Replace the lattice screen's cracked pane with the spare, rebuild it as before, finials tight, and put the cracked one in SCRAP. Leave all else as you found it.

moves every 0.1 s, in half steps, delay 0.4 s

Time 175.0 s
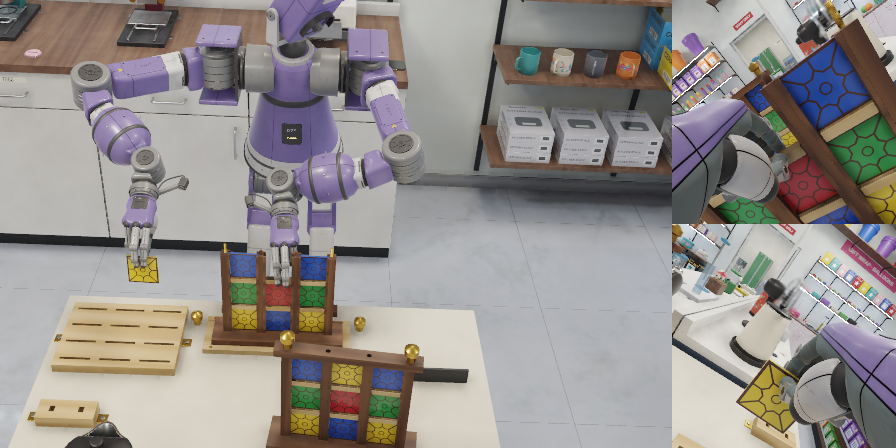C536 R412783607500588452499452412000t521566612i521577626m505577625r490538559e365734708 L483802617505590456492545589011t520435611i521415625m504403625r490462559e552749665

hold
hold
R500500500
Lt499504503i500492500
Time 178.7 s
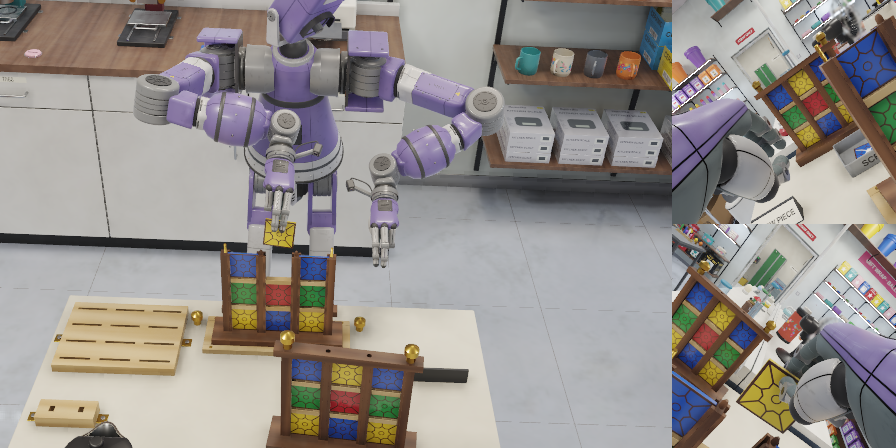C536 R483765617491590457504457410000t521566612i521577626m505577625r490538559e411720667 L540797631500587451500549587019t520437613i521403626m504403625r490462559e603739705

R500508500506494502500
R500516498510488501500
R498516494
R498512494502498500500
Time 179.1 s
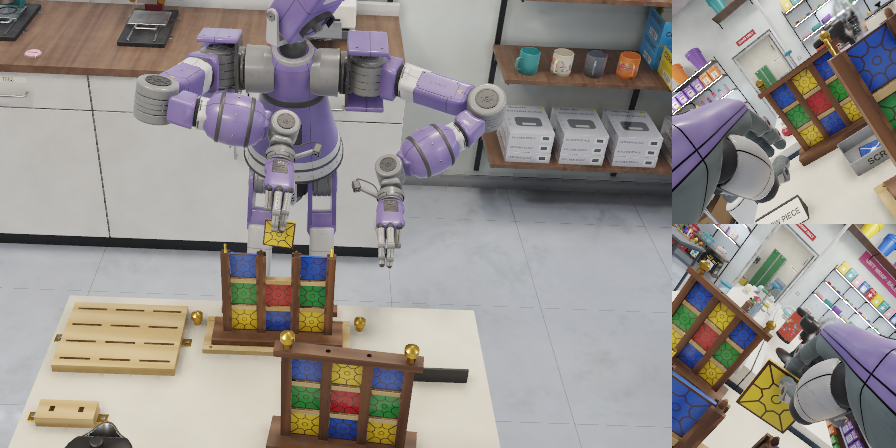C536 R483765617491590457504457410000t521566612i521577626m505577625r490538559e411720667 L542797631499587450500550587019t520437613i521403626m504403625r490462559e604738708

R502510494
R502508496 L500500500
R502506498
R504504500
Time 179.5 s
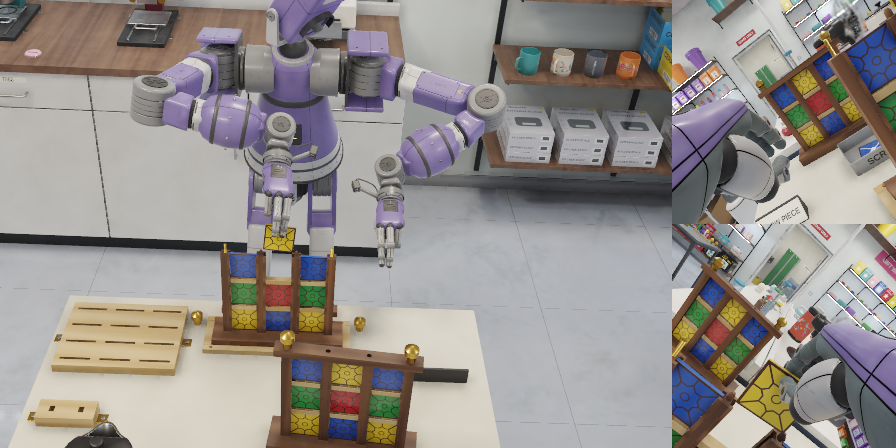C536 R483768616493592461509461408000t521566612i521577626m505577625r490538559e409721667 L542797631499587450500550587019t520437613i521403626m504403625r490462559e604738708

hold
R502504500
R498508500500500498500
R496510502500500494500
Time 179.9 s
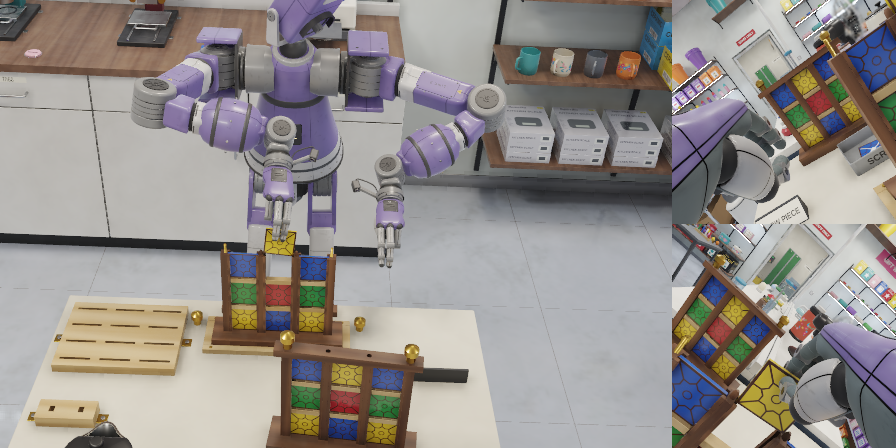C536 R483770616493592461509461408000t521566612i521577626m505577625r490538559e410722667 L542797631499587450500550587019t520437613i521403626m504403625r490462559e604738708

R496506500
R500502500
hold
hold
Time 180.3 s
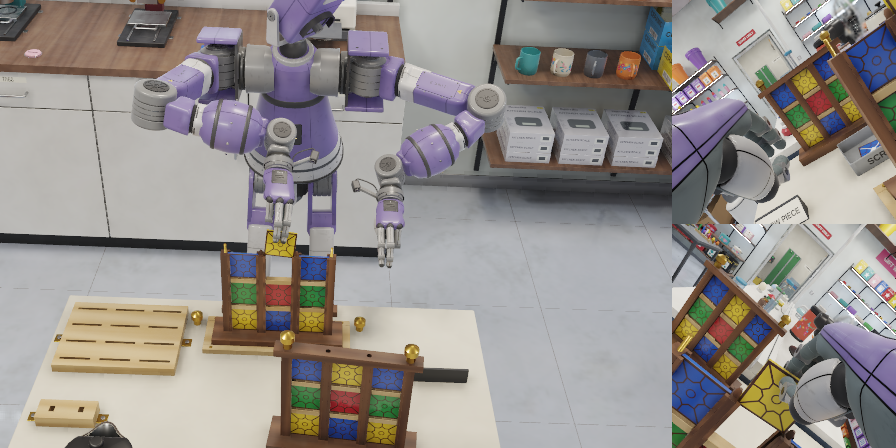C536 R483771616494592461509461408000t521566612i521577626m505577625r490538559e410723667 L542797631499587450500550587019t520437613i521403626m504403625r490462559e604738708

R498504500498500498500
R496508500496500494500
R496510500496500494500
R498510500496500494500
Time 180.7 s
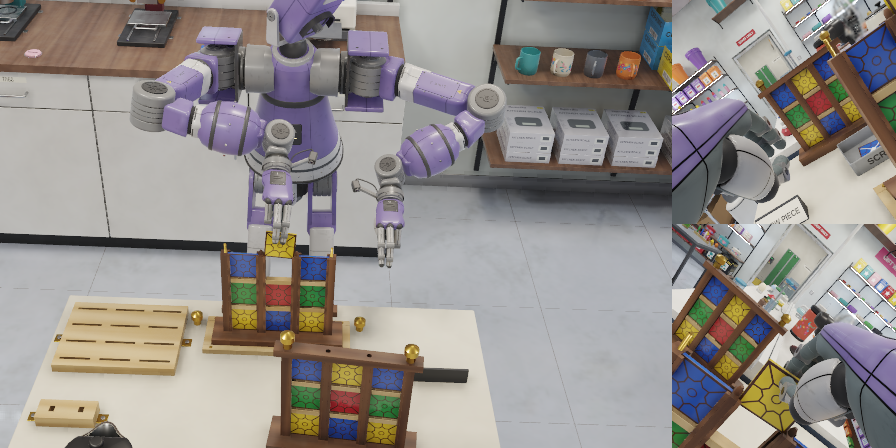C536 R483772616495592461508461408000t521566612i521577626m505577625r490538559e409724667 L542797631499587450500550587019t520437613i521403626m504403625r490462559e604738708

R498510500494498494500e492506502
R496512500494498494500
R496522500496500496500
R498536500
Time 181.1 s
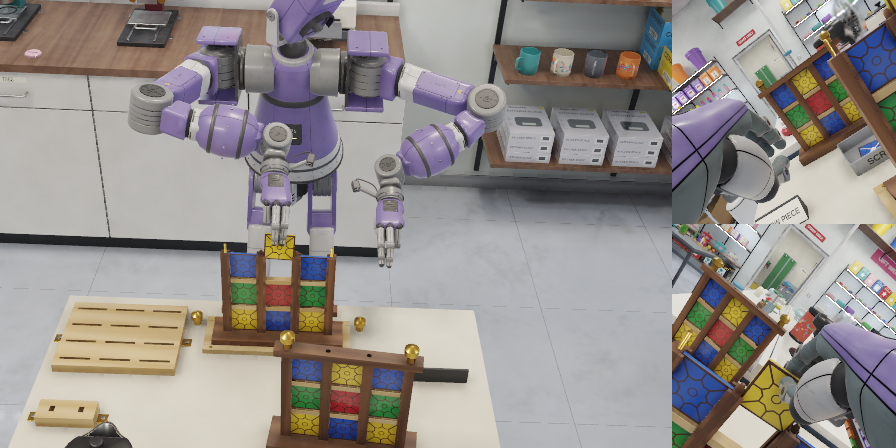C536 R483773616498591458507458409000t521566612i521577626m505577625r490538559e408726667 L542797631499587450500550587019t520437613i521403626m504403625r490462559e604738708

R500548500
R500550500e508526498
R500538500
R500524500
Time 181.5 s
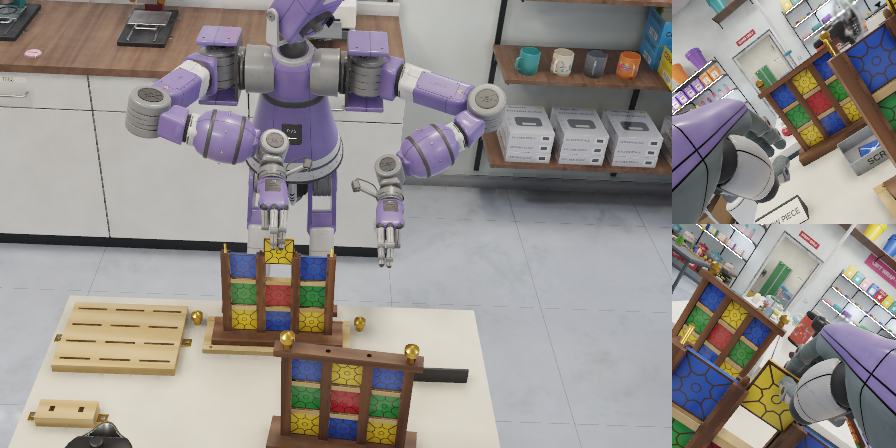C536 R482777616502589455506455411000t521566612i521577626m505577625r490538559e406728668 L542797631499587450500550587019t520437613i521403626m504403625r490462559e604738708

hold
R500502500
hold
hold
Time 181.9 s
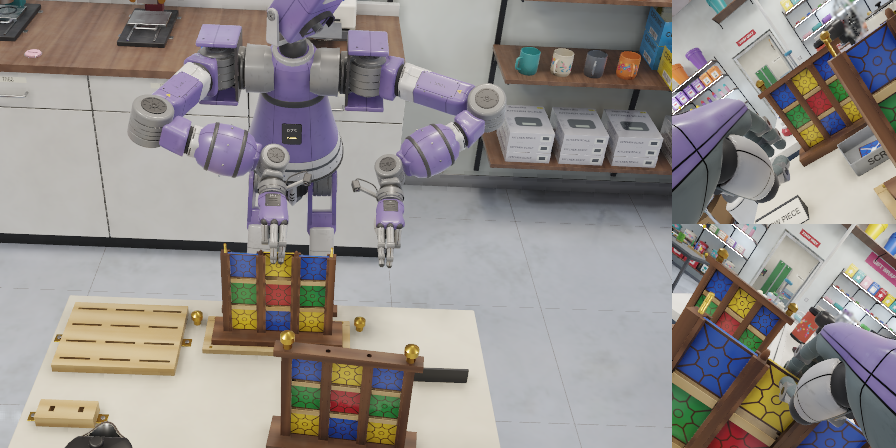C536 R482786616501589455506455411000t521566612i521577626m505577625r490538559e407734667 L542797631499587450500550587019t520437613i521403626m504403625r490462559e604738708

Rt499495502i500508500m500507501
Rt498491503i499508500
Rt498491504i499508500m501508501
Rt499497501i500508500m500506500
R500500500500502500500t501503499i501507500m500505500
Rt501505498i501504500m499505499
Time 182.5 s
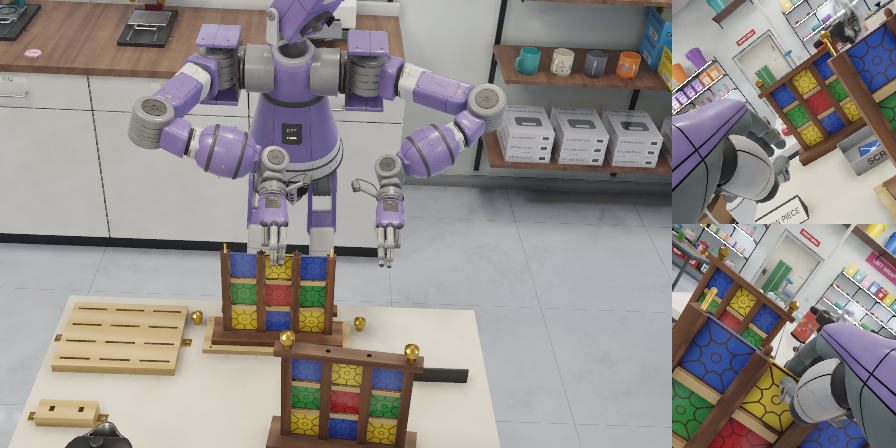C536 R482787616502589455506455411001t520564612i521581626m505580626r490538559e407735667 L542797631499587450500550587019t520437613i521403626m504403625r490462559e604738708

hold
hold
hold
R500494502 Lt496539512i503504500m502505500r500498507
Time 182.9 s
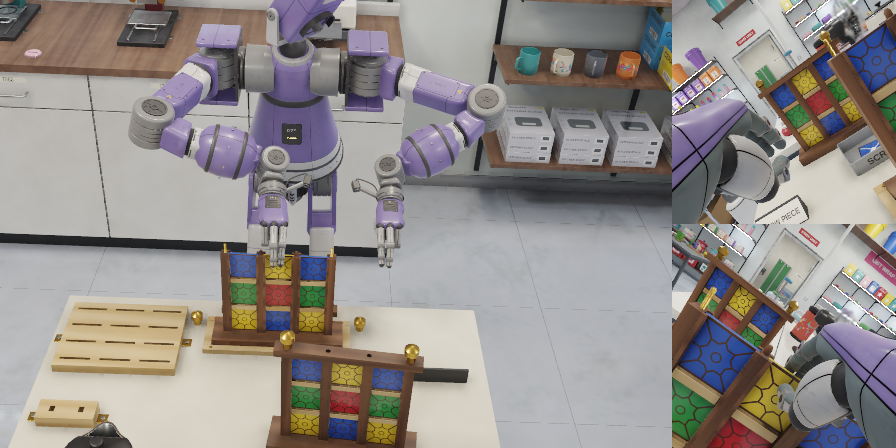C536 R482787616501589455505455411014t519560614i521591626m505588626r490538559e407735667 L542797631499587450500550587019t520437613i521403626m504403625r490462559e604738708

R500486504 Lt495547512i503509500m502511500
R500472504 Li502510500m502512500
R500460504 Li500510500m501512500
R499462508e494474502 Li500510500m500506500
R499472518e496478502 L496502500i500509500m500505500
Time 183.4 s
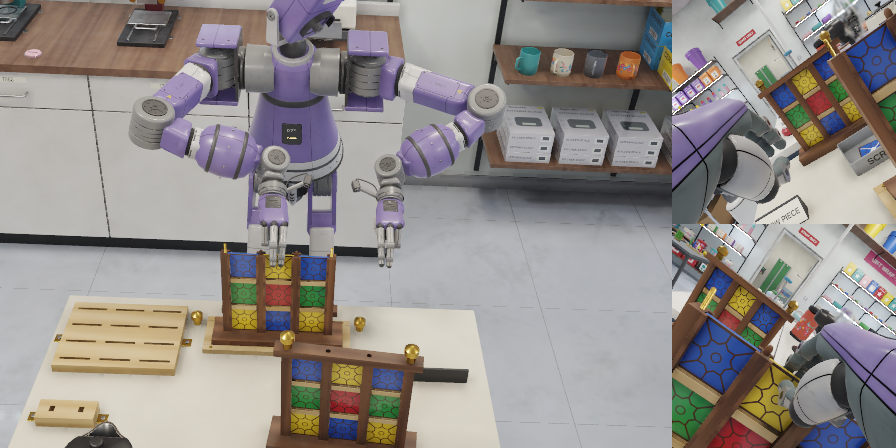C536 R482787616501589455505455411013t520563613i521591626m504590625r490538559e408735667 L542797631499587450500550587025t519444616i522404626m504404625r490462560e604738708

R499486540e496488502 L478508501506500500500i500504500m500504500
R494496561e492498502 L456514501512500499500t500497499m500502499
R472508558e475506510 L426522501518500499500t500500499i500501500m500502500
R443518544498502500500e449510523 L404530502524500500500t500501500
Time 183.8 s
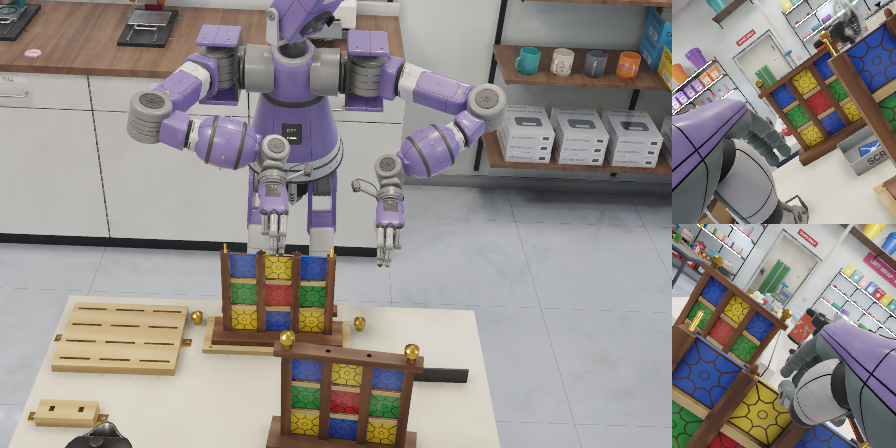C536 R482780617501589455505455411013t520563613i521591626m504590625r490538559e407731668 L542797631499587450500550587050t515483625i523417626m506418626r490460566e604738708

R417528521e424512539 L394534503526500500500
R402534506498502498500e409514554 L394534503528500498500
R398538500498502498500e408518566 L396536505528500498500
R398534500498504500500e412514574 L396532503526500500500
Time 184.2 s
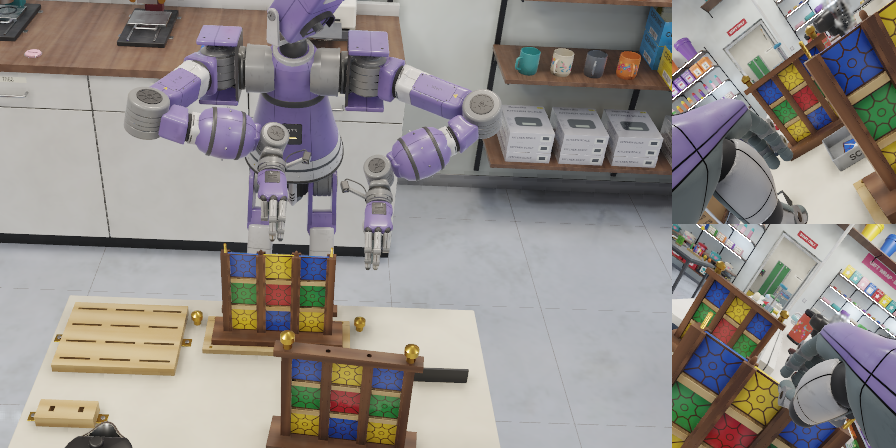C536 R480778628501589455505455411013t520563613i521591626m504590625r490538559e404730669 L533801631500590457500543590045t515482624i524421626m506422625r490460566e599739698

R398536500498504500500e423514579 L396534503526500500500
R398538500498502500500e427514587 L400540502526500500500
R394536499498502500500e434512592 L414558501522500501500
R402532500498504498500e447510587 L434572502516500501500
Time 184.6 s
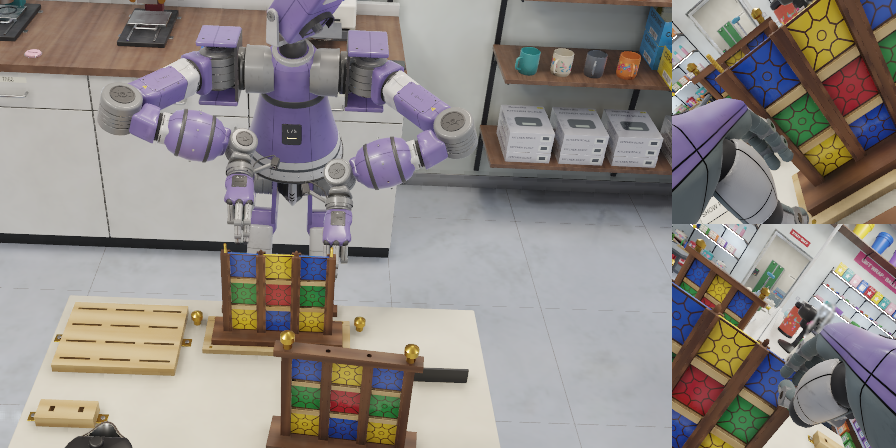C536 R459785631501588453503453412013t520563613i521591626m504590625r490538559e385733681 L509809633500597477501523597047t515484624i524422626m506422626r490460566e580741677

R426526501e464510568 L464566502508500501500
R450518499498502500500e479504543 L490550501
R474512500 L502532500
R492500499
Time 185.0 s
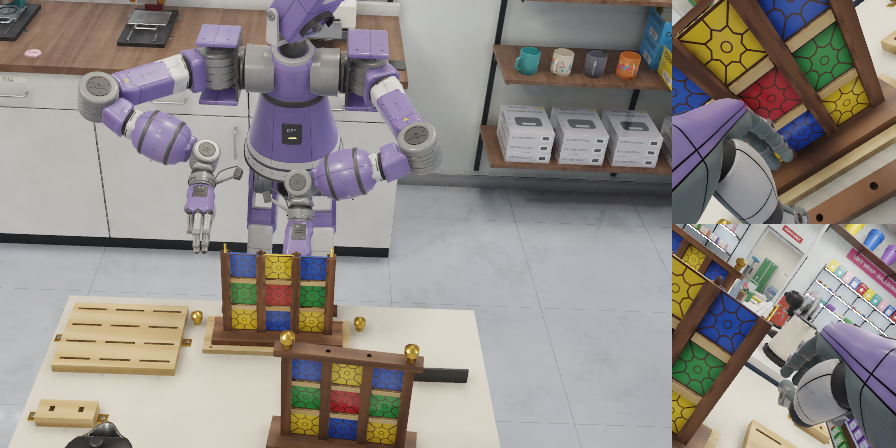C536 R436793631500587451501451413013t520563613i521591626m504590625r490538559e369736700 L488819634501600496500504600047t515484624i524422626m506422626r490460566e559746667

hold
hold
L500514502t500497500i500503500m500503500
L500528502t501494499i500504499m500503499
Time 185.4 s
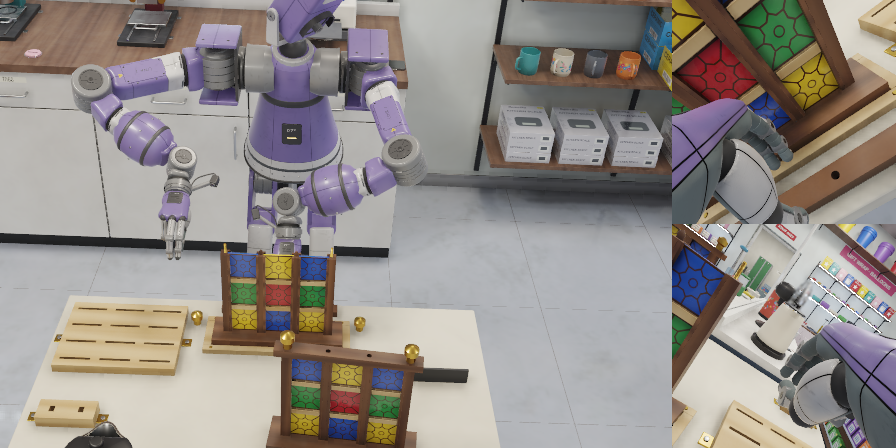C536 R424797631500587450499450413013t520563613i521591626m504590625r490538559e364737710 L483830635500600500500500600047t515484624i524422626m506422626r490460566e553753666

L500534502t501481497i499510498m500509498r500499498
L500532500t500497500i500503500m500502500r500500501
L498528500t500504501i500498501m500499501r500500501
L500524500i501496501
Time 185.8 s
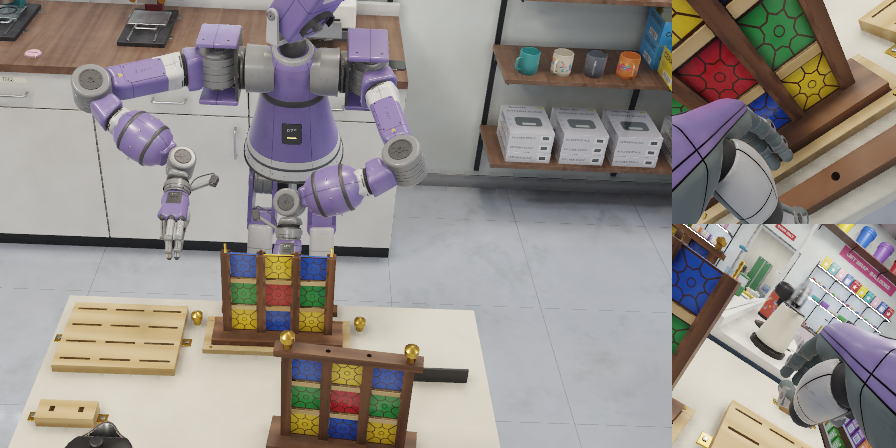C536 R424797631500587450499450413013t520563613i521591626m504590625r490538559e364737710 L483831635500600500500500600045t515484624i524423626m506423626r490460566e553753666

L500514500
Lt500502500
hold
L500500500502500500500m500499500
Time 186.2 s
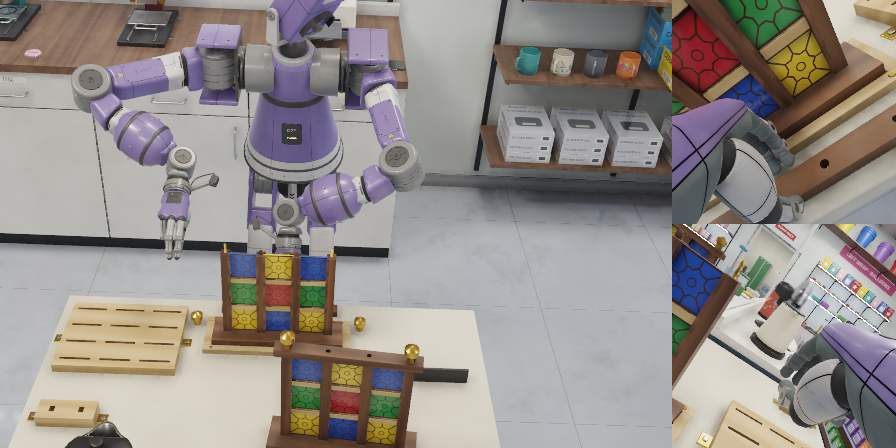C536 R424797631500587450499450413013t520563613i521591626m504590625r490538559e364737710 L483838635500600500500500600033t515476624i523428625m506427625r490460566e551758668

hold
Lm500499500
Lt500497500i500504500m500502500
Lt500491500i500509500m500508500
Lt500488500i500513500m500512500
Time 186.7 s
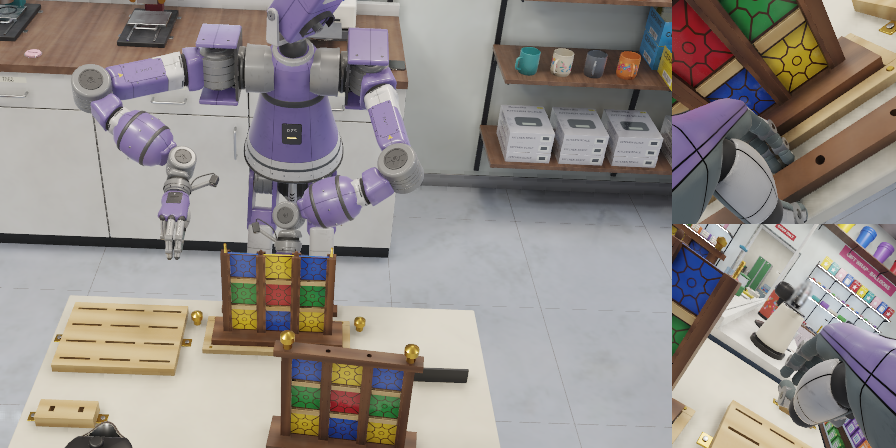C536 R424797631500587450499450413013t520563613i521591626m504590625r490538559e364737710 L483840635500600500500500600039t515481624i524426626m506426625r490460566e551759668

Lt500489500i500512500m500512500
Lt500498499i499503499m500500499
Lt501488496i498504497m500502497r500500498
Lt502479493i498508496m500506496r500500497
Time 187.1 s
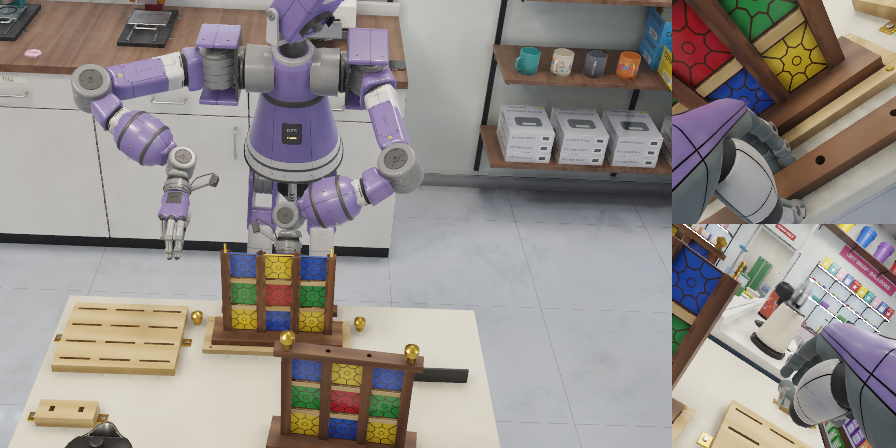C536 R424797631500587450499450413013t520563613i521591626m504590625r490538559e364737710 L483840635500600500500500600029t515475624i524432626m506431625r490460566e551759668

Lt502478493i498510497m500508497
Lt502479493i499513496m499510496r500500497
L500492500r500500497
L500482500r500500497
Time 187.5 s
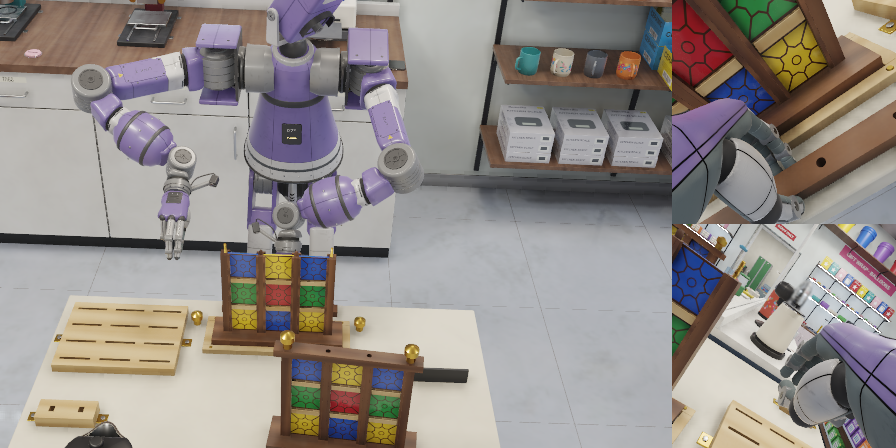C536 R424797631500587450499450413013t520563613i521591626m504590625r490538559e364737710 L483840635500600501500499600024t515473624i524434625m506434625r490460565e551759668

L500460500m500510497r500500497
L500436500e511460491
L500412500r500499497e515444489
L500398500e517440491
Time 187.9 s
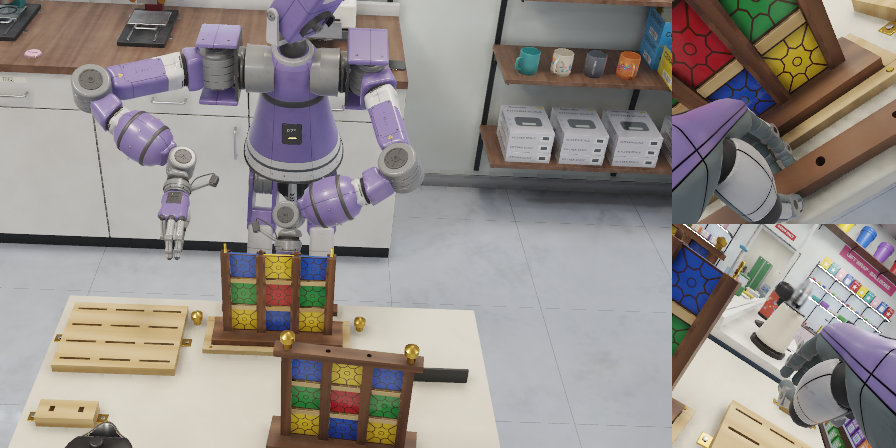C536 R424797631500587450499450413013t520563613i521591626m504590625r490538559e364737710 L483839635500600500500500600023t515472624i524435625m506434624r490460561e551759668

L502396500e516440493
L500394500t503479493r500499499e514438495
L500392500e510436497
L500394500e510438501
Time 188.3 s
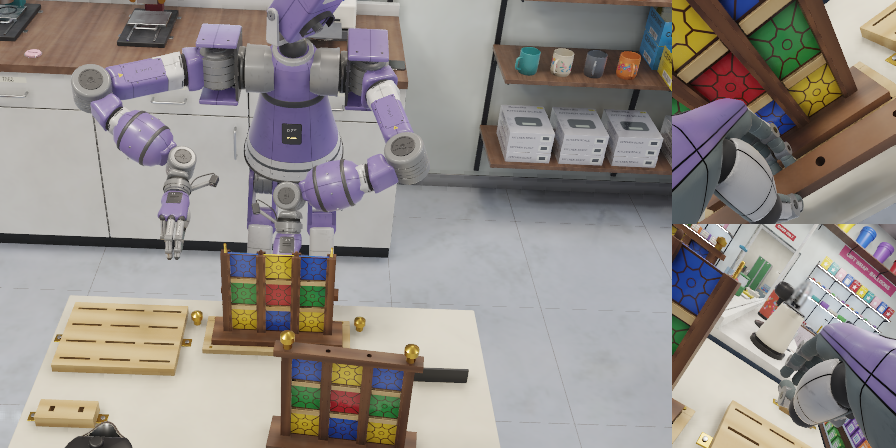C536 R424797631500587450499450413013t520563613i521591626m504590625r490538559e364737710 L483823635500600500500500600022t515472624i525435625m506434625r490459558e554751666

L500394500r499499499e510440503
L500394500e508440505
L502398496e506442506
L501400488500502500500e504446508
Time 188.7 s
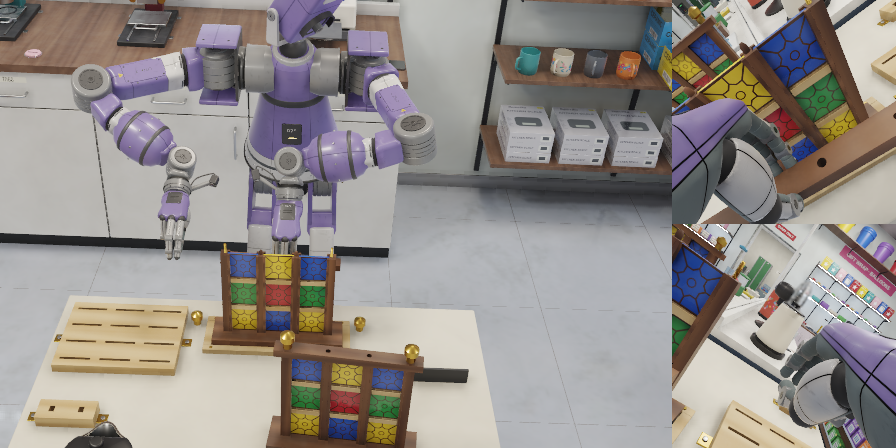C536 R424797631500587450499450413013t520563613i521591626m504590625r490538559e364737710 L483800635500600500500500600022t515472624i525435625m506434625r490458556e557737665

L500414468e498458506
L500436444e492472502
L499470424e486492497
L501494418e482504493
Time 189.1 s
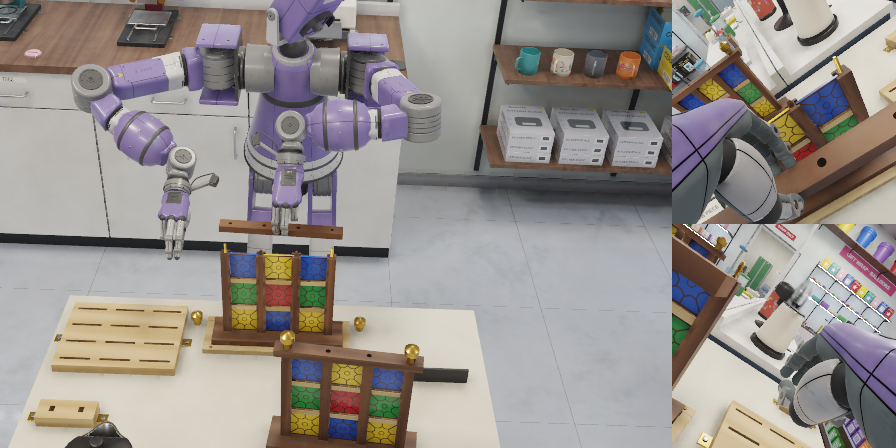C536 R424798631500587450499450413013t520563613i521591626m504590625r490538559e364737710 L483777635500600500500500600022t515472624i525435625m506434625r489457556e559724666

R500500500 L502506430
L500512444
L500514466
L501518482
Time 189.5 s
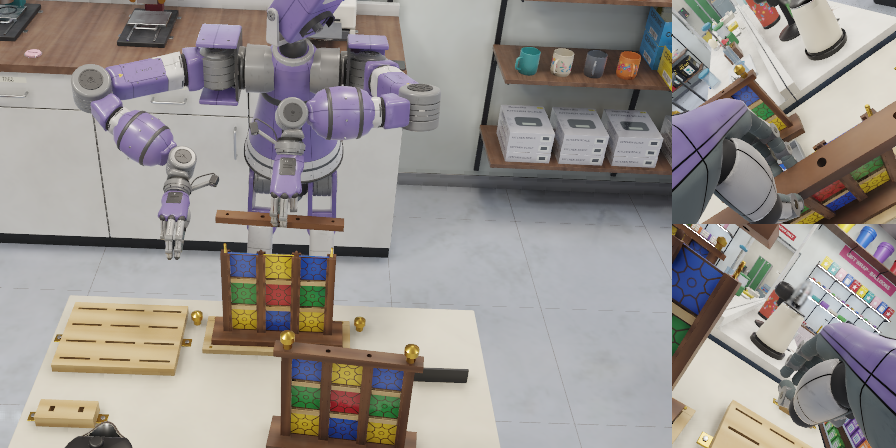C536 R424797631500587450499450413013t520563613i521591626m504590625r490538559e364737710 L483765621500600501501499600022t515472624i525435625m506434625r489457556e557718667

L501514492
L500506496
L498502500
hold
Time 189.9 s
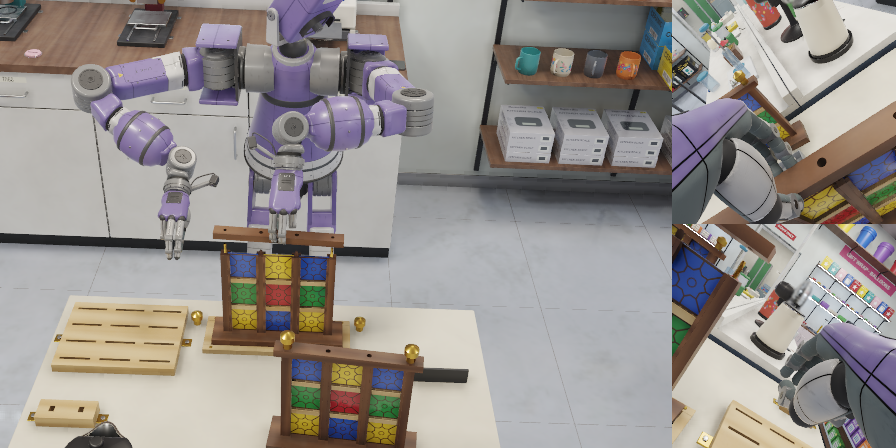C536 R424797631500587450499450413013t520563613i521591626m504590625r490538559e364737710 L483768611500600501501499600022t515472624i525435625m506434625r489457556e554720665

L500500500
hold
hold
L500498500498498498500
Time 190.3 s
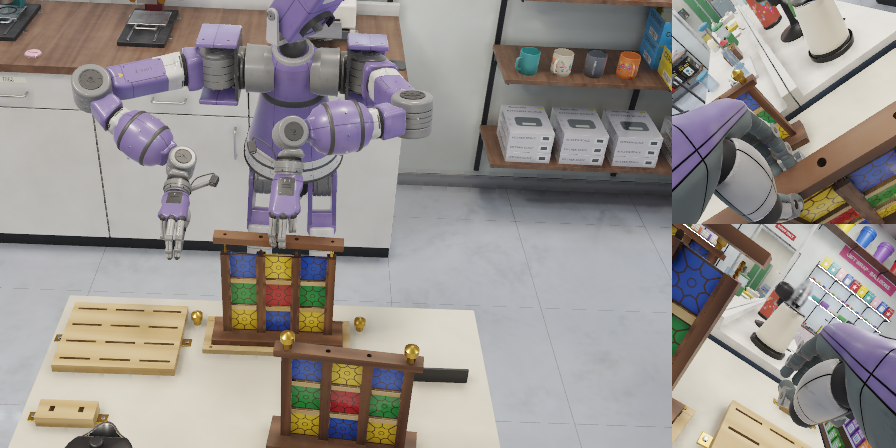C536 R424797631500587450499450413013t520563613i521591626m504590625r490538559e364737710 L483769610500600500501500600022t515472624i525435625m506434625r489457556e554722665

L500496500
L498496502496498498500
L500498500496498498500
L500502500
L500506500
L500510500
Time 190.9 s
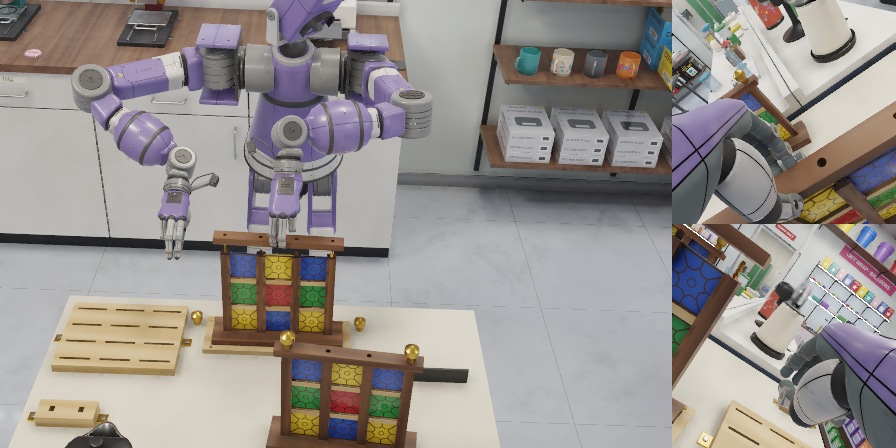C536 R424797631500587450499450413013t520563613i521591626m504590625r490538559e364737710 L483769610501600499500501600022t515472624i525435625m506434625r489457556e553721665

L500510500
L500510500
L500510500
hold
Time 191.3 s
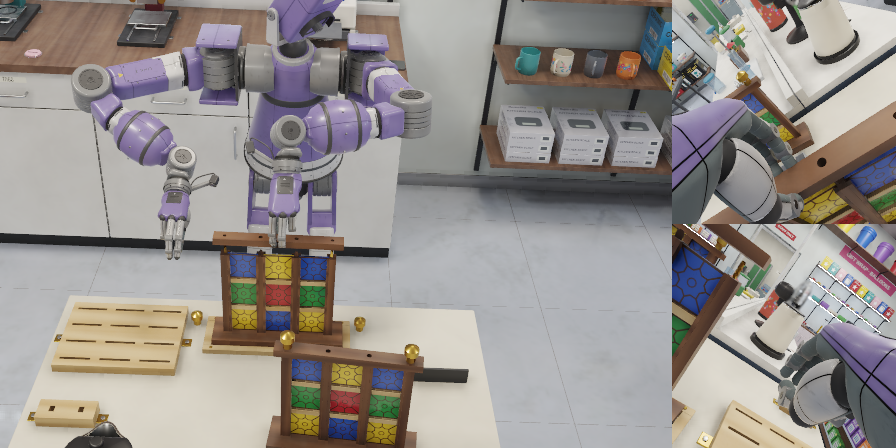C536 R424797631500587450499450413013t520563613i521591626m504590625r490538559e364737710 L483770610501600498499502600022t515472624i525435625m506434625r489457556e553721665

L500502500
hold
hold
L500502502
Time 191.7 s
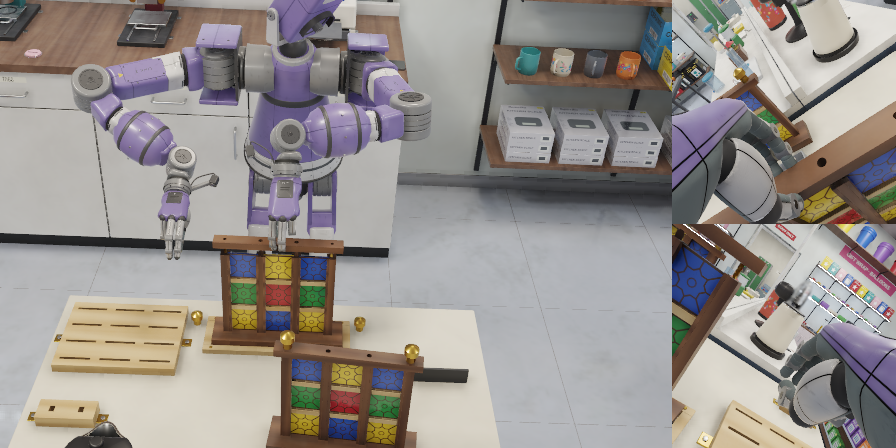C536 R424797631500587450499450413013t520563613i521591626m504590625r490538559e364737710 L483772610502600498499502600022t515472624i525435625m506434625r489457556e553723665

L500506502
L500508500
L500510500
L500510500
L500508500t504479493i497512497m499510496
L500506500
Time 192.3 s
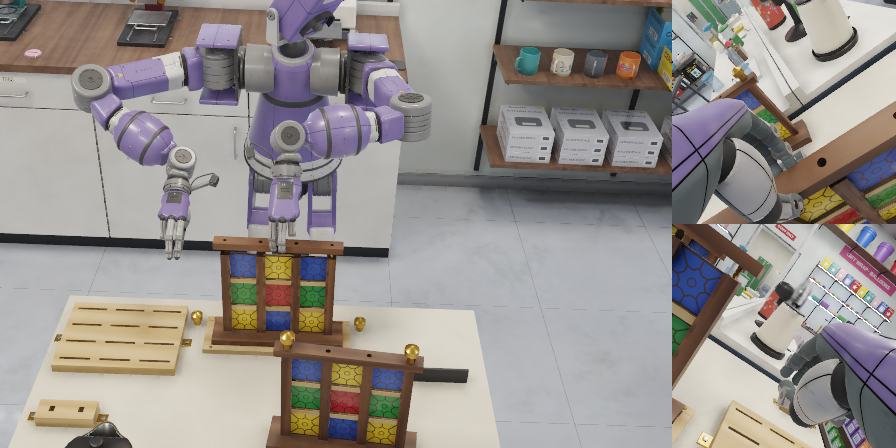C536 R424797631500587450499450413013t520563613i521591626m504590625r490538559e364737710 L483773610502600498499502600022t515472624i525435625m506434625r489457556e553723664

L500506500
L500506500
L500506500
hold
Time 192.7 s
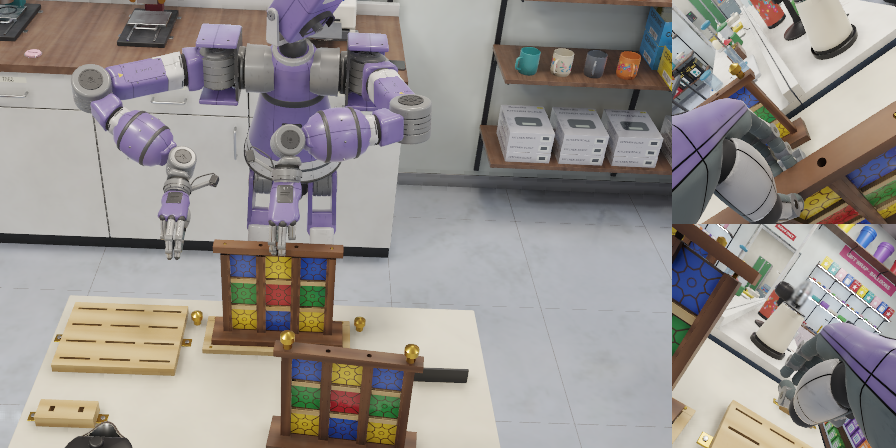C536 R424797631500587450499450413013t520563613i521591626m504590625r490538559e364737710 L483775610502600498499502600022t516472624i524435625m506434625r489457556e553724664

hold
hold
R504508496506498500500t496462511i503484500m502485500r500502507 Lt502489497i499506498m500505498
R507516490514498501500t495456512 Lt500501500i500501500m500501500
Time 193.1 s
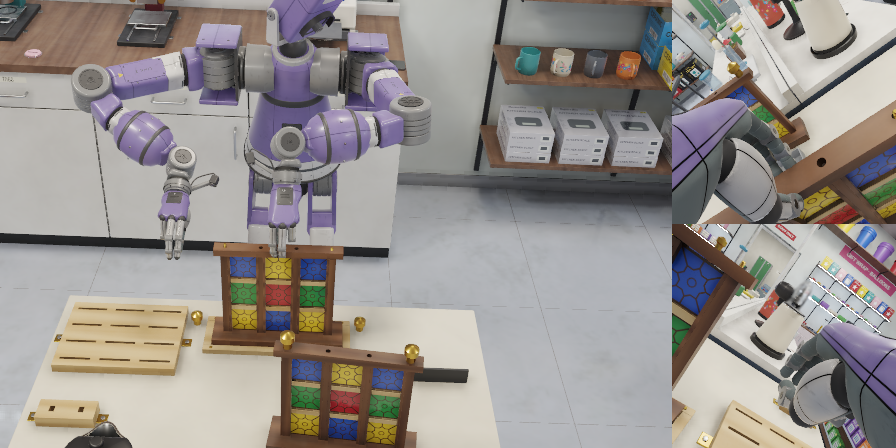C536 R424797631500587450499450413013t520563613i521591626m504590625r490538559e364737710 L483776610501600498499502600022t515472624i523435626m506434625r489457556e553725664

R511524481522496503500 Li500499500m500499500
R517532477530494502500r500501502 L500498500t500501500i500498500m500498500
R518534475532494500500 L500480500t500501500i500497500m500498500e498482502
R518536475534496502500 L504462502t500502500i500497500m500497500
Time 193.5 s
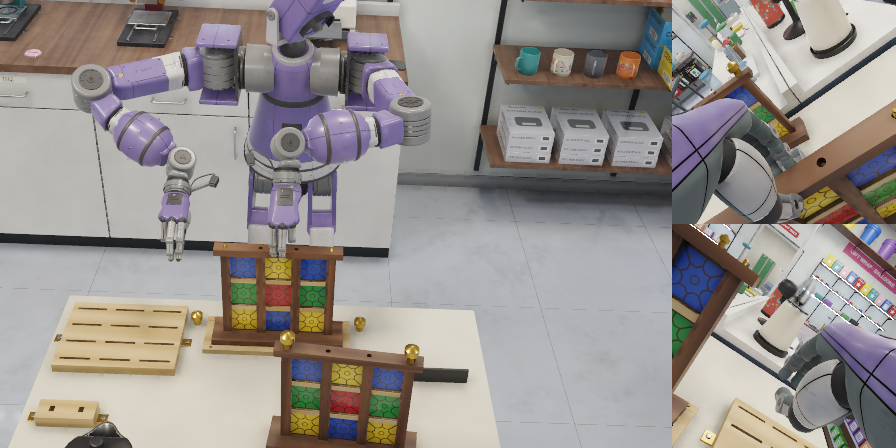C536 R425799631500588453500453412022t518545620i523582626m505583626r490538562e364737710 L483777610501600498499502600023t515473624i523434626m506434625r489457556e553725664

R516538475534496502500 L517458513t500507500i500492500m500493500r500501504
R517546477534494502500e535496450 L534472528r500501505
R517560479528496500500e537512452 L555484547r500501505
R513578485520496501500e537524456 L572500562r501501505
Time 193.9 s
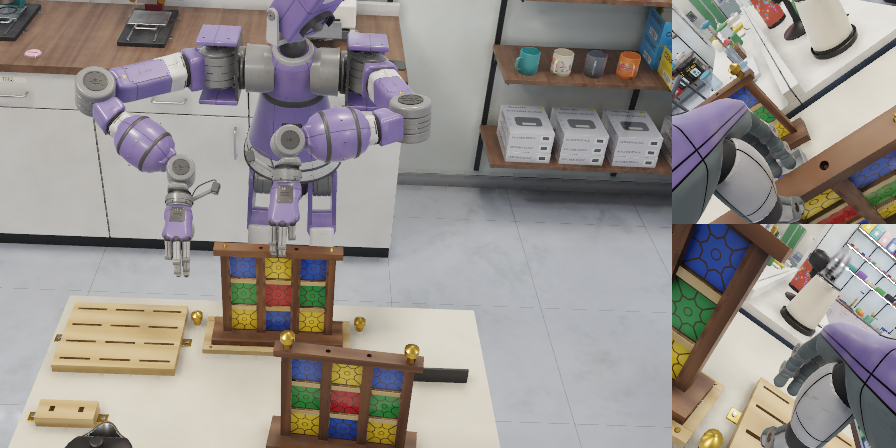C536 R428806626501597474504474404041t515519625i524575626m506576626r490540566e368735702 L483773610501600497499503600028t515475624i523432626m506432625r489457556e553724664

R508566494510498501500 L582510563r501501505
R502546498 L586524561e589510552
R500522500 L585544545502504500500r500501502e582522555
L578564525502508500500e572534554
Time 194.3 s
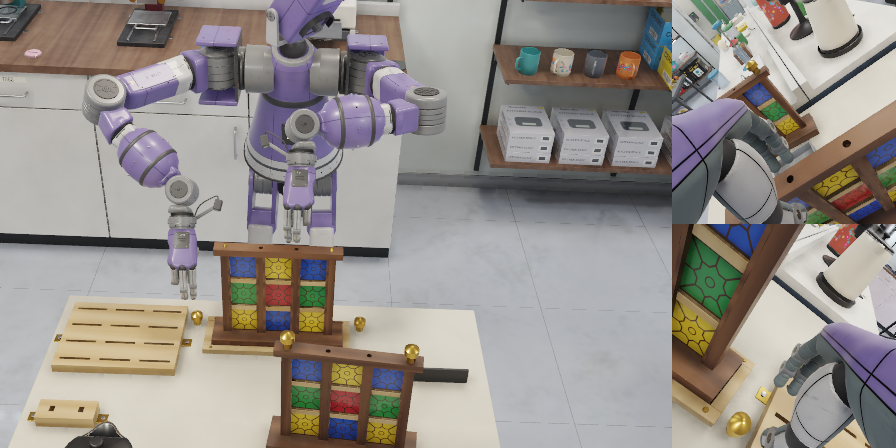C536 R432819622500600497508497400041t515519625i524575626m506576626r490540566e376734690 L492769618501600497499503600041t515481624i523424626m506425625r489458561e562721668

L570582504502510500500r500500501
L559590488502512500500
L555598479502512500500
L549594475502510500500
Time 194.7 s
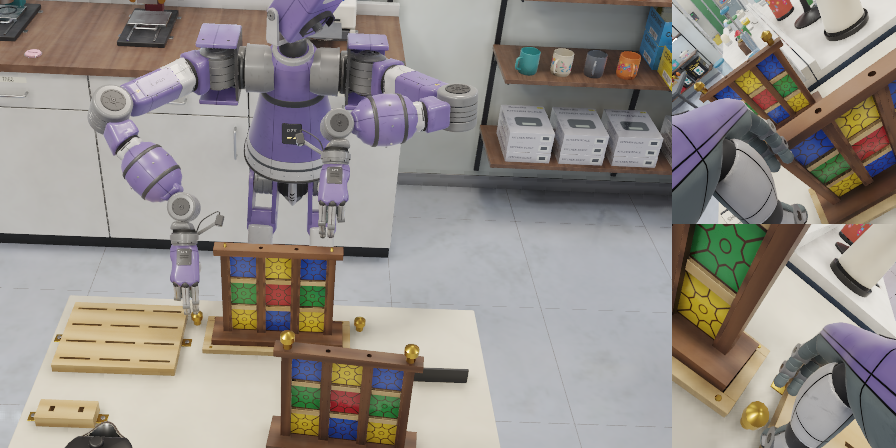C536 R432827622500600500508500400041t515519625i524575626m506576626r490540566e380738686 L511776629501600497501503600042t515481624i523424626m506425625r490460565e581723678

L549596475502510500500e513532517
L545596477500510502500e509528513
R500502500 L539600482500508502500
L527600488500506500500
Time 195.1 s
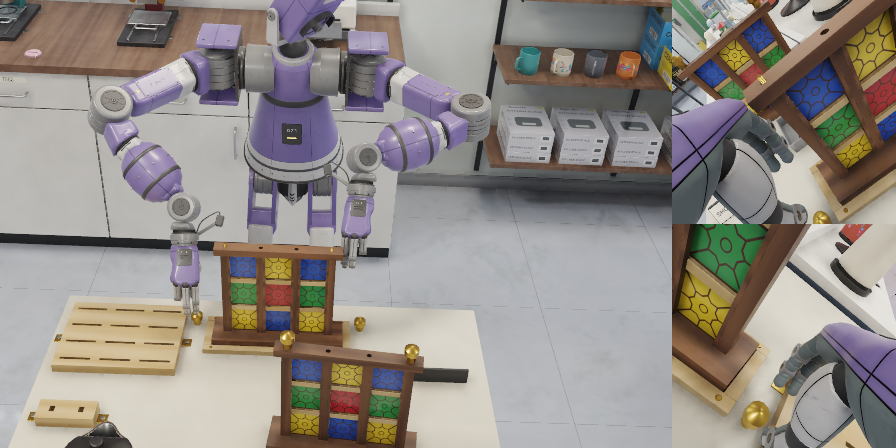C536 R432827622500600500508500400041t515519625i524575626m506576626r490540566e380738686 L524796626501600499510501600042t515481624i523424626m506425625r490460566e591734687

L512578493500504500500
L504552498
L500528500
hold
